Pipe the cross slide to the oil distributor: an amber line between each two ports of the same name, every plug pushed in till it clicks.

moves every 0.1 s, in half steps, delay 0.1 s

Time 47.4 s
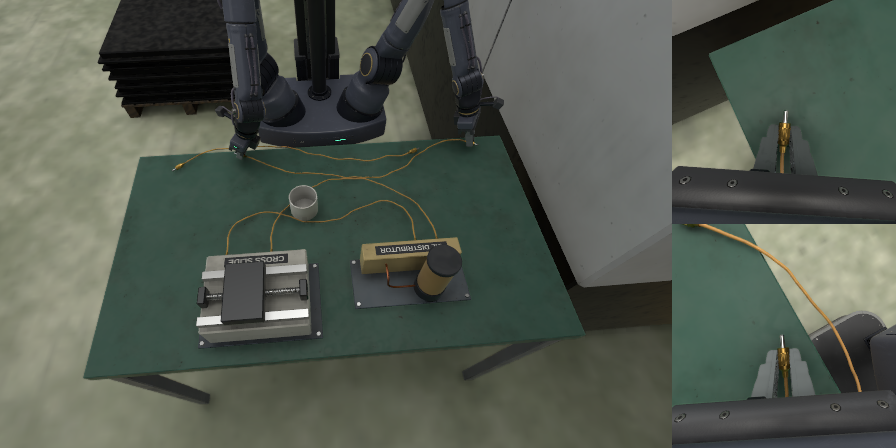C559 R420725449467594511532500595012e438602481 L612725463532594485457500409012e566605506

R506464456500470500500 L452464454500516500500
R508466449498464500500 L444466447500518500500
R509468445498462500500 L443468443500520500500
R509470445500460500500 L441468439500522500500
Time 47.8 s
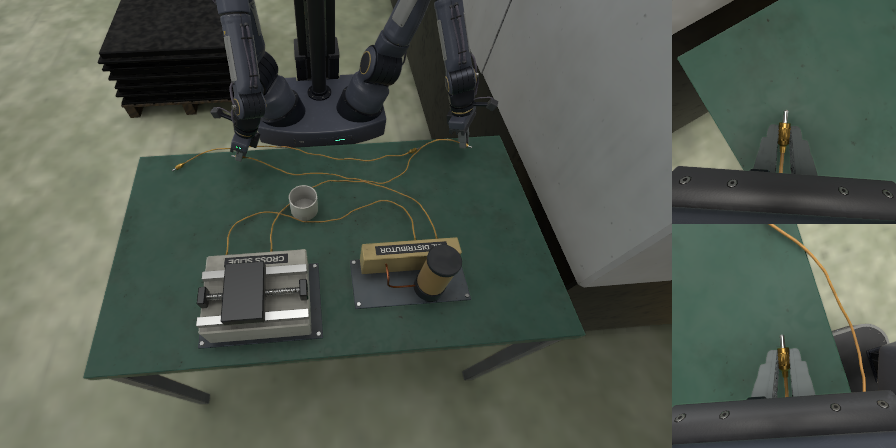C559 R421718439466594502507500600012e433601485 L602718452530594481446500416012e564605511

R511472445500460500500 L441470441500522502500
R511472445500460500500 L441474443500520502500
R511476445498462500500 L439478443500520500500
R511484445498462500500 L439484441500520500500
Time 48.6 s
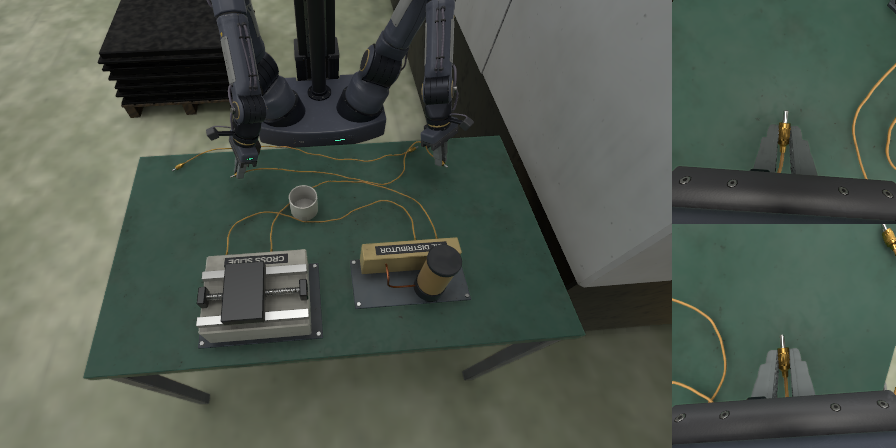C559 R426711414470594484451500587012e433602479 L576712426523594473423501436012e564605500

R513502443498460500500 L437500440500520502500
R513502443498460500500 L437502440498522500500
R513500443500462500500 L435502438498522500500
R513500445500462500500 L437502438500520500500
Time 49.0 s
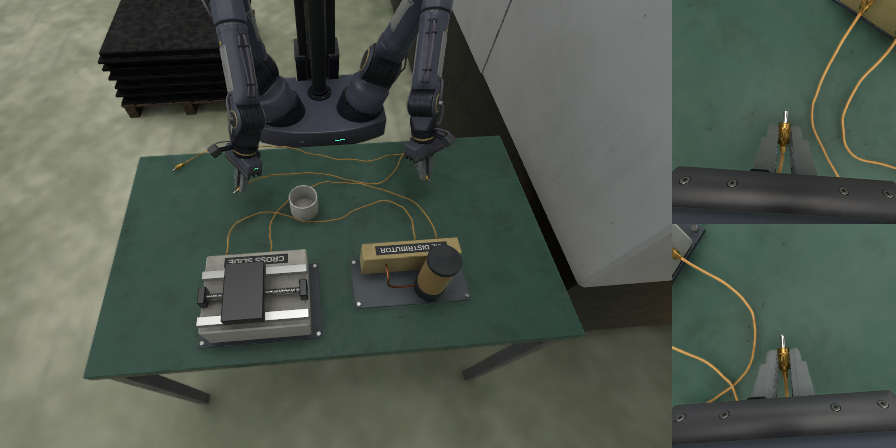C559 R429712401476594475428500570012e433604473 L563712412518594470414500449012e561606489

R515500443498460500500 L437500438500520500500
R515502443498460500500 L437500440500522500500
R513502445500462500500 L437500440498522500500
R513500445500462500500 L439502441498520500500
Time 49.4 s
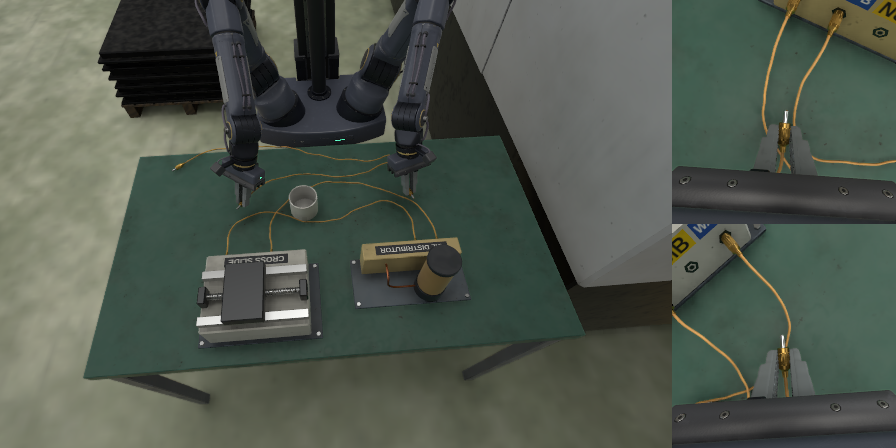C559 R432713389484594469411500546012e431607466 L549713399513594468407501463012e557609477

R515500445498460500500 L437502438500520500500
R515500445498460500500 L437502440500520500500
R515500445500462500500 L437502440500522502500e489528447
R515502445500462500500 L439502441500522502500e491530447
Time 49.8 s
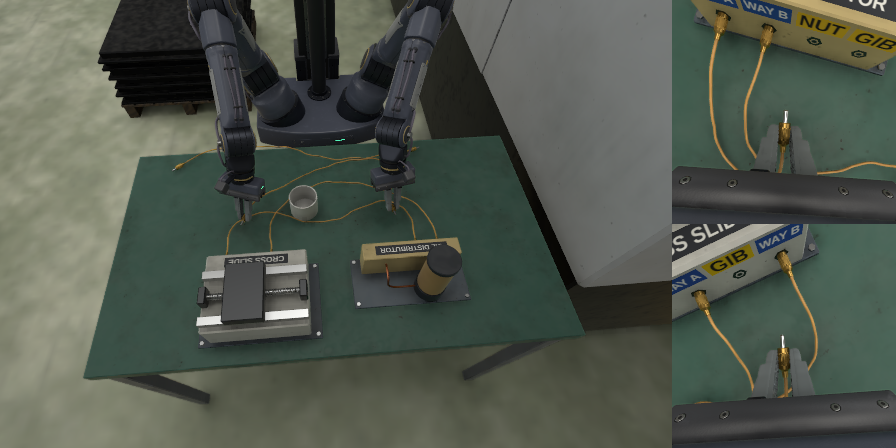C559 R435713376493594466402500519012e427611459 L536714386508594467403501478012e554614466

R515504445498464500500 L443502441498520500500e485532446
R513510447498468500500 L451508442498516500500
R510516453500474500500 L462516447498512500500
R508520459500484500500 L478522454500508500500
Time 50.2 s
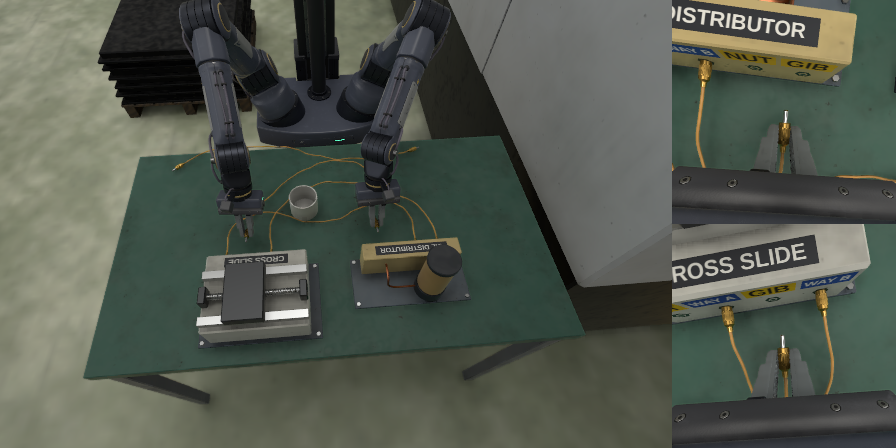C559 R438716364502594465400500494012e423617450 L525716372504594466400501490012e550621455

R505522466500492500500 L489524465
R504520476 L498520478500502500500
R503512486 L501512488
R502504496 L502504496
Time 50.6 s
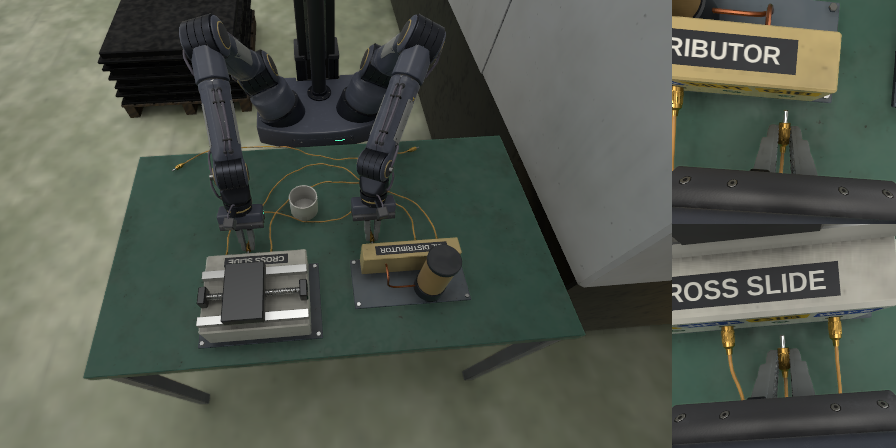C559 R439720359503594466400500492012e424622444 L524720367503594466400501492012e549626450

L502500498498500500500
hold
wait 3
L502498504
hold
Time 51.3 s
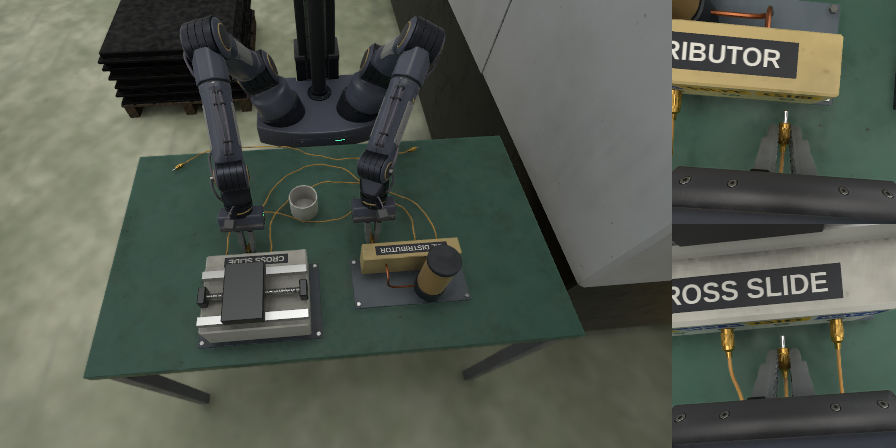C559 R439720359503594465400500492012e424622444 L524721367504594466400501492012e549626450

L502498502
hold
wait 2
R500498500 L500498500500500502500
R500500496 L500496496
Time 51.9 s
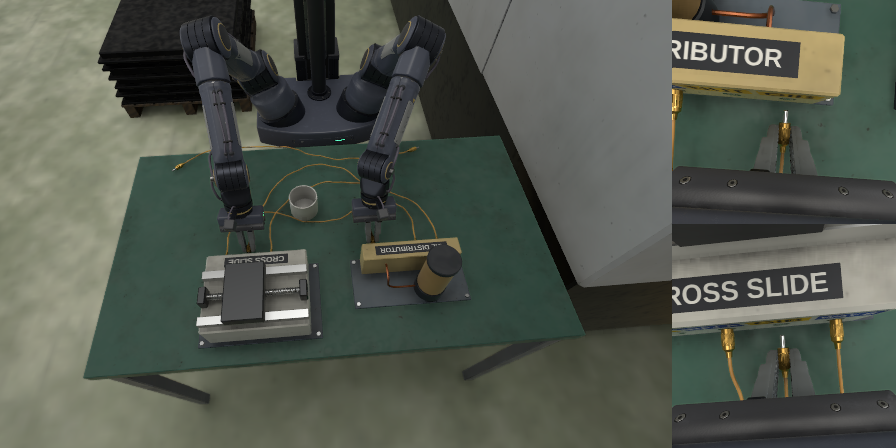C559 R439720359503594465400500492012e424622444 L524721367503594466400501492012e549626449

R501500492 L501496492
R501498490 L499496490
R503498490 L499498490
R503500492 L501498490
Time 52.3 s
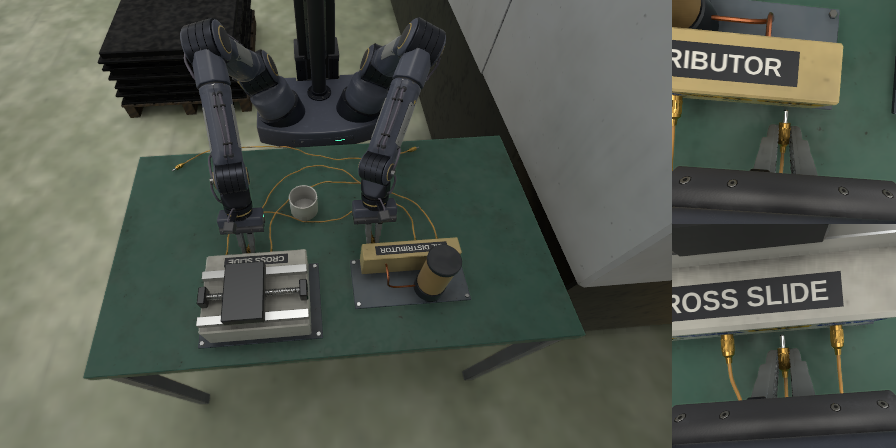C559 R439720356503594466400500492012e424624442 L524720364503594466400500492012e549627448

R501498490498500500500 L501498490
R501498490 L501498492
R501498490496500500500 L501498490498500500500
R501498488 L501498488
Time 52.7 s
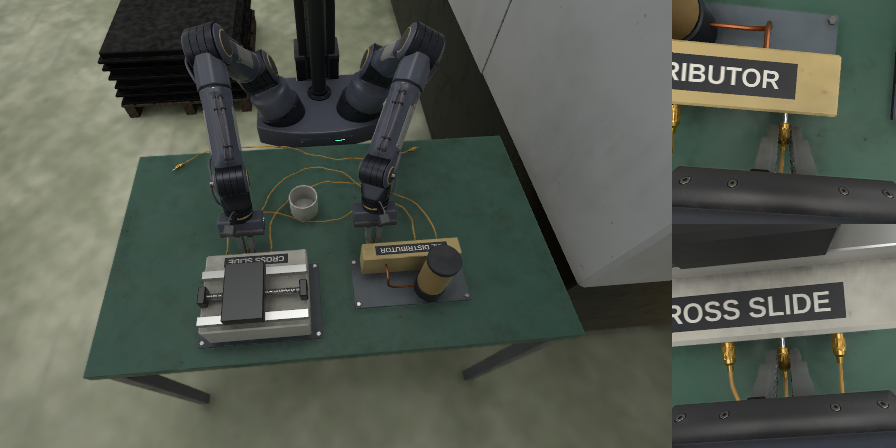C559 R439720355503594465400500492012e424625441 L524720363503594466400500492012e549629447

R501498484496500500500 L501498484496500500500
R501498484496500500500 L501498486
R502498482 L501498484494500501500
R502498478494500499500 L502498480
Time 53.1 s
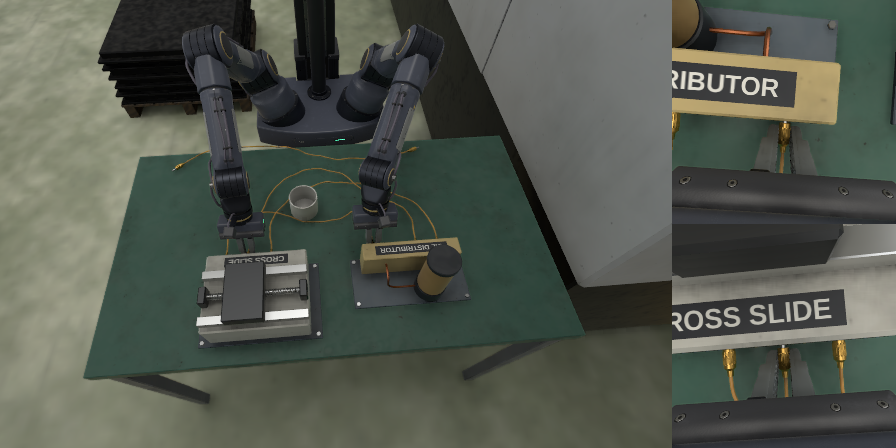C559 R439720353503593464400500492012e425626440 L524720361503594466400500492012e548630446

R502498476 L502498478494500499500
R502498478494500499500 L502498478
R502498474492500499500 L502498474492500499500
R503498468 L503498470
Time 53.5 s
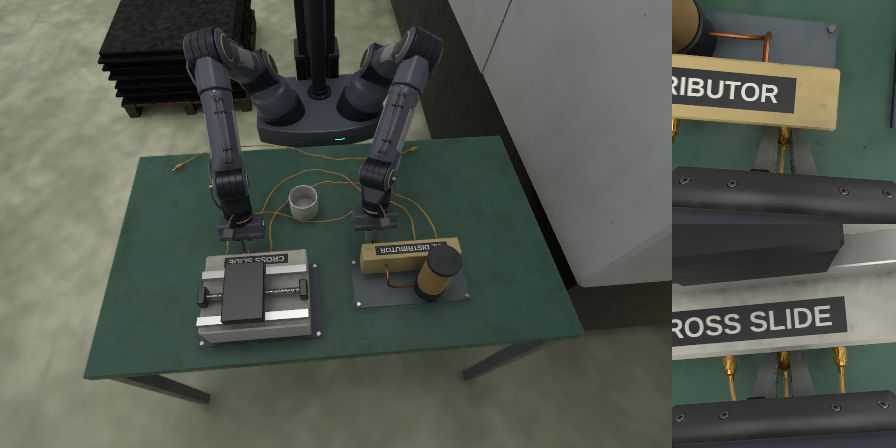C559 R439720352503593465400500492012e425627439 L524720360503594466400500492012e548631445

R503498464490500499500 L503498464490500501500
R503498460488500499500 L503498460488500501500
R504498454 L504500454
R501506492500500500500 L501506492500500500500 B500500500
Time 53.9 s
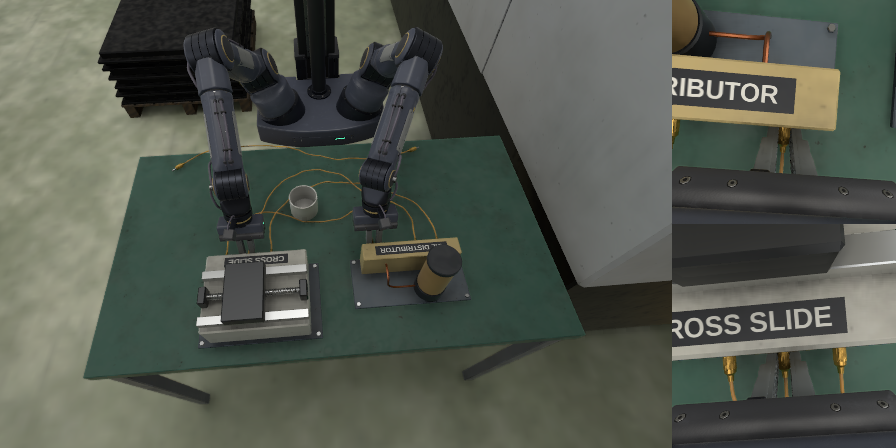C559 R439720352503594465400500492012e425628438 L524720360503594466400500492012e548632444

R501506492500500500500
R501506494 L501506494500500500500
hold
hold
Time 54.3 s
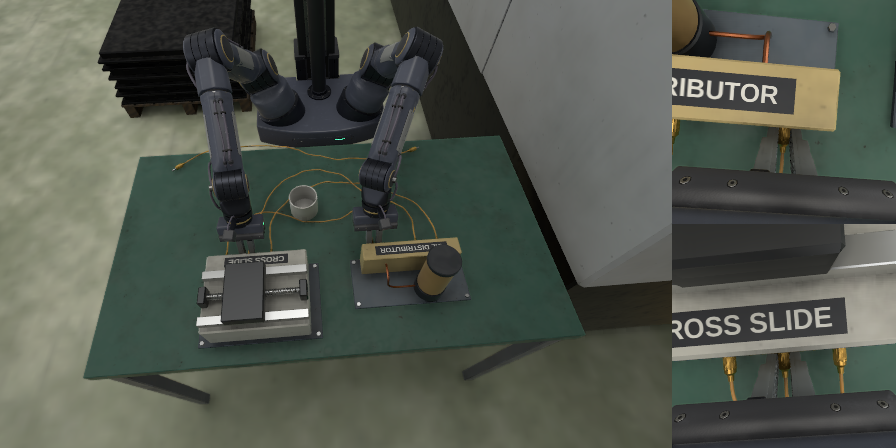C559 R439720352503594466400500492012e425627439 L524720360503594467400500492012e548631445

hold
R500506498 L500506498
R500506504 L499506506
R499506506
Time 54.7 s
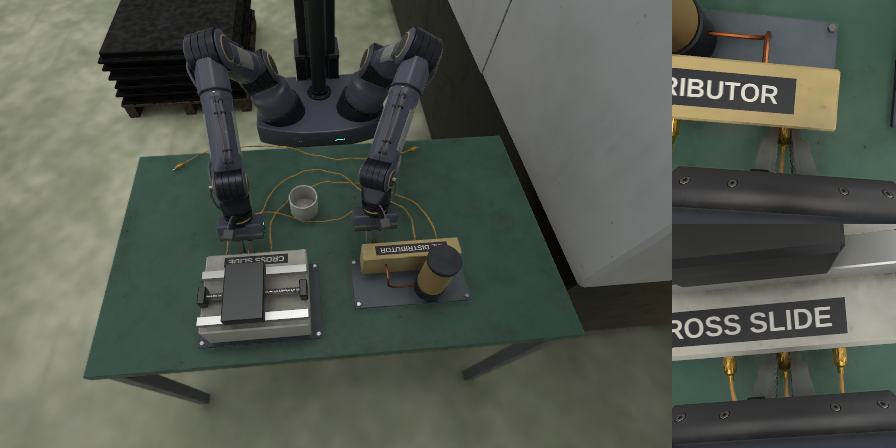C559 R439720352503594465400500492012e425626440 L524720360503594465400500492012e548630446

L499506508
hold
hold
R499504506502500500516 L499504506502500500516
R499502508 L499502506
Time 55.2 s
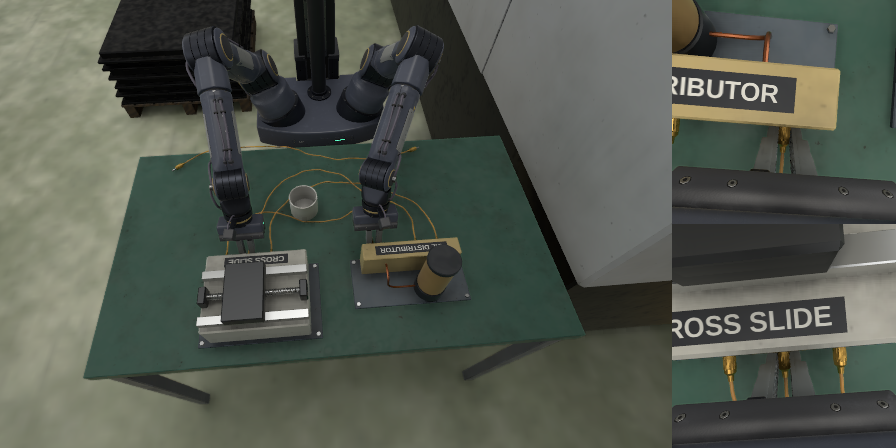C559 R439720352503594465400500492012e425626440 L524720360503594465400500492012e548630446

hold
R499502508 L500498504502500500500
hold
hold
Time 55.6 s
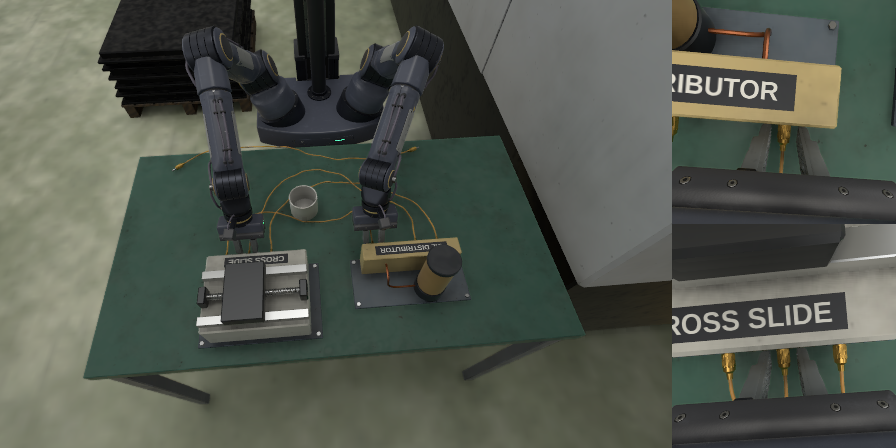C559 R439721353503594466400500492028e424626440 L524721361503594466400500492028e548630446

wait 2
R499490506 L499492506
R499482514 L499482514
R496470526 L502470526500496500500
R489466535500504500500 L505466537500492500500
